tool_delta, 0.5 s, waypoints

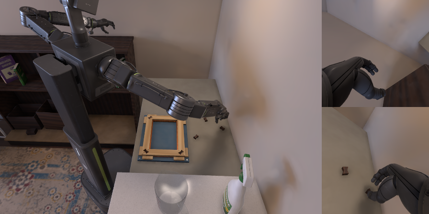R 336 817 799, 5 100 2, 62 -5 78, 22, tips 13 22 104, 20 56 105, 5 57 105, -9 34 55, -18 33 50. L -373 501 1419, 40 78 48, -81 55 -21, 45, tips 12 -10 104, 20 -68 105, 5 -68 105, -9 -33 56, -18 -33 50. Base. Camera 881, -1 66 75, 100 1 0

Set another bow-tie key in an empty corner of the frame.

R468518542505503524499t500500500i500500500m500500500l500500500 L501500500500500500500t500500500i500500500m500500500r500500500l500500500
